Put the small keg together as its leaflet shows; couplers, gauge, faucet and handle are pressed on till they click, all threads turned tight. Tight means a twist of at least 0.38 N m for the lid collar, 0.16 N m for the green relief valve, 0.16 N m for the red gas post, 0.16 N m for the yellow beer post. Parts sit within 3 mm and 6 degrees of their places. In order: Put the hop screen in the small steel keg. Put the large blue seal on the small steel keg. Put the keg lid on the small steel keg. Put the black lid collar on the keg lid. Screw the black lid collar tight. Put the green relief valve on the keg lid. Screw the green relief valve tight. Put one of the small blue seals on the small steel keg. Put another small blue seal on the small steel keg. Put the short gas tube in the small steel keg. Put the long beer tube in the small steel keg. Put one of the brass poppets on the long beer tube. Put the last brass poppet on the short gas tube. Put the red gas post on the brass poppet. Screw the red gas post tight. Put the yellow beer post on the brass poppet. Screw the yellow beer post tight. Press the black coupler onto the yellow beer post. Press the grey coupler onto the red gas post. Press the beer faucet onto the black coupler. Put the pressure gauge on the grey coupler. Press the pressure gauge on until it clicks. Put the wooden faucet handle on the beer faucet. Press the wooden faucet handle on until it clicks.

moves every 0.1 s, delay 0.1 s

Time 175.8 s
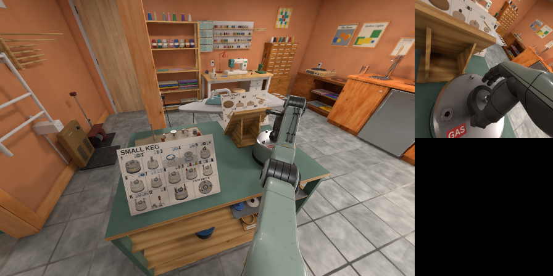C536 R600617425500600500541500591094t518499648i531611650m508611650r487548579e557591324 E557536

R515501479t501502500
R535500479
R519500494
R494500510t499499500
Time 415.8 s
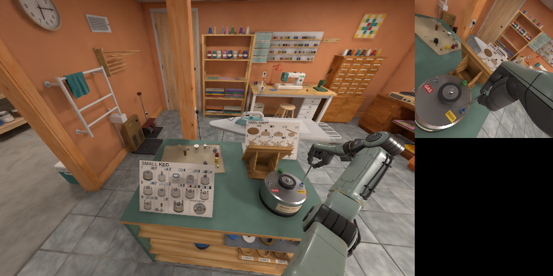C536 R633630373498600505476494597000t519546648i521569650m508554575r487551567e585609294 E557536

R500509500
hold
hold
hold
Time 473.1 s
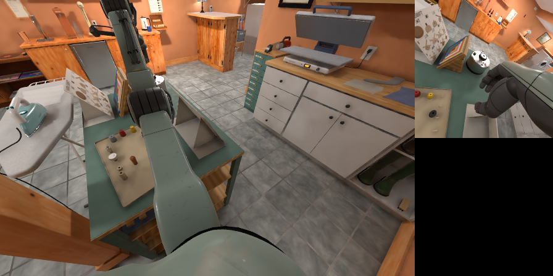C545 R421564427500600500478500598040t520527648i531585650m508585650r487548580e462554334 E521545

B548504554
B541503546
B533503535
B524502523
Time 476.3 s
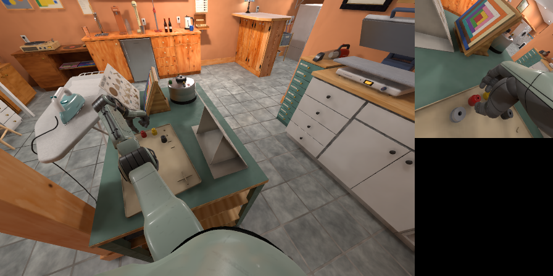C545 R400640412500600500544500590040t520527648i531585650m508585650r487548580e444598317 E521545

hold
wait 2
R501506500
R501512500
R500516500
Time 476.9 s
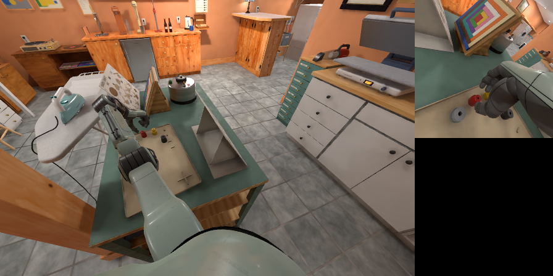C545 R401641413500600500544500590040t520527648i531585650m508585650r487548580e444599317 E521545

R500517501
R500516500
R500514500
R500511500
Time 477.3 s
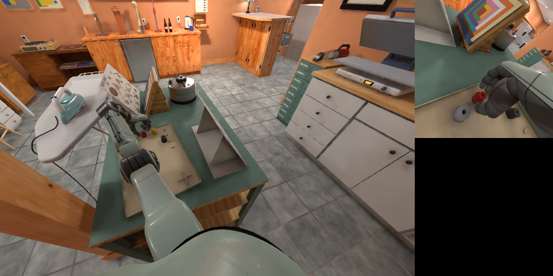C545 R401648413500600500544500590040t520527648i531585650m508585650r487548580e445601317 E521545

R500508500
R500505500
hold
hold
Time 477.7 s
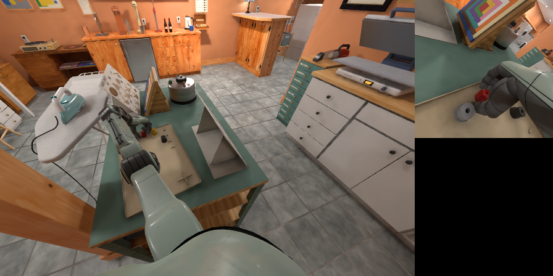C545 R401652413500600500544500590040t520527648i531585650m508585650r487548580e445601317 E521545

hold
Rt500503500i500497500m500497500
Rt500504500i500496500m500495500
Ri500496500
Rt500503500i500496500m500495500
Rt500503500i500496500m500495500
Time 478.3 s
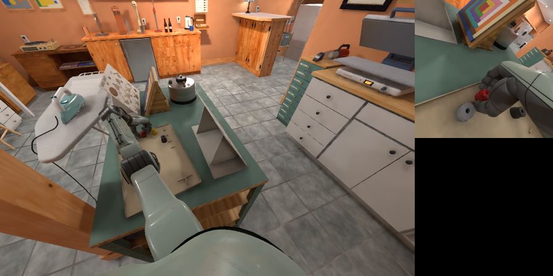C545 R401652413500600500544500590032t520530648i531581650m508581650r487548580e445601317 E521545

Ri500496500m500495500
Rt499503500i500496500m500495500
Rt499499500i500496500m501500500
Ri500496500
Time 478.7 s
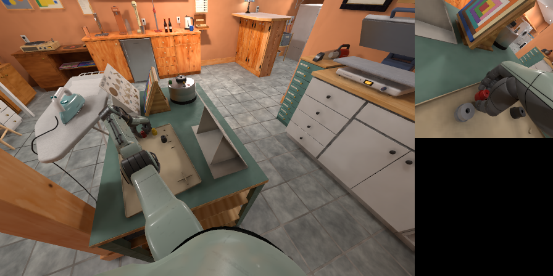C545 R401652413500600500544500590025t520532649i531576650m508576650r487548580e445601317 E521545

Ri500498500
Rt501507499m500496499r500500499
Rt501511498i499498499m499494498r500500496
Rt501507499i500499499m499496499
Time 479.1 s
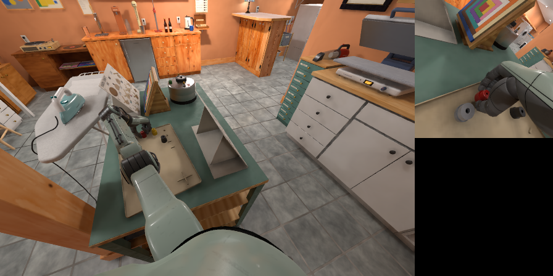C545 R401652413500600500544500590025t519532649i531575650m509576650r487549579e445601317 E521545

Rt501507499i500498499r500500496
Rt501508498i500497499m500495498r500500497
Rt501509498i499496499r500500497
Ri499495499r500501497
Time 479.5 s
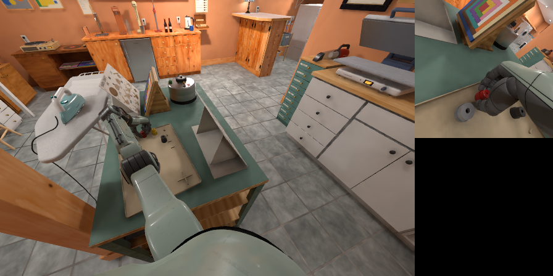C545 R401652413500600500544500590023t520533648i531575650m508576650r487549574e445601317 E521545

R501492500500497500500t500509498m500494498r500501497
R500478500500494500500r500501497
R500466501500490500500t501510498r500501497
R500459501500486500500
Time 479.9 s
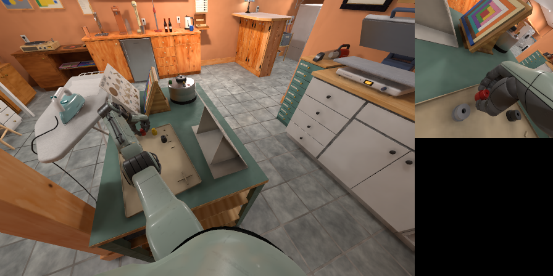C545 R401645413500600500538500593023t519533648i531575650m508575650r487550570e446603316 E521545

R500458501500484500500t501511497i499495498r500501498
R499458501500483500500t501512497i499494498m500493498r500501499
R499458501500483500500t501513497
R500457502500484500500
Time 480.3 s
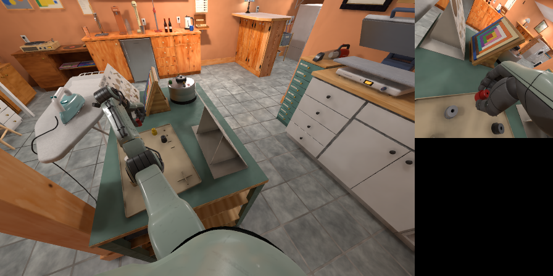C545 R400627413500600500513500599023t519533648i531574650m508575650r487551568e448603318 E521545

R500457502500484500500
R500458501499484500500
R500457502499484501500
R499457502500483501500
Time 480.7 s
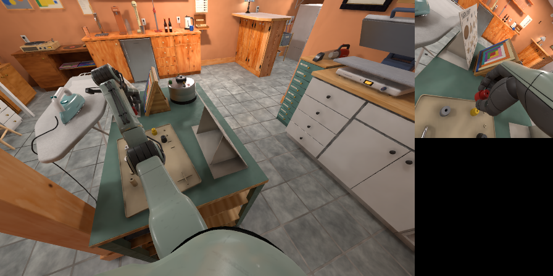C545 R400608414500600500488500599023t519533648i531574650m509575650r487551568e450595322 E521545

R499457501500483500500
R500457501500484500500
R500457501500484501500
R500458502500484501500
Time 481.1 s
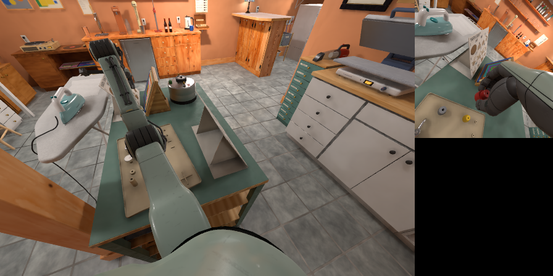C545 R400588415500600501463500593023t519533648i531574650m509575650r487551568e452582327 E521545

R500461502500485500500
R500466501500487500500
R500472500500489501500
R500479500500492501500
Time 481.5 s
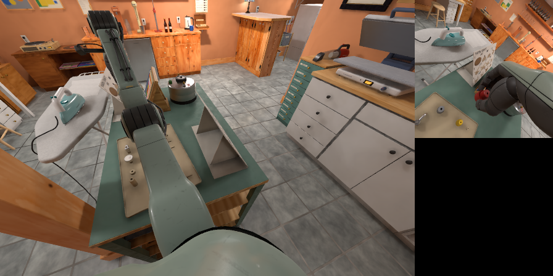C545 R400572415500600500443500582023t519533648i531574650m509575650r487551568e455565331 E521545

R500487501500495500500
hold
R500499500500500501500
hold
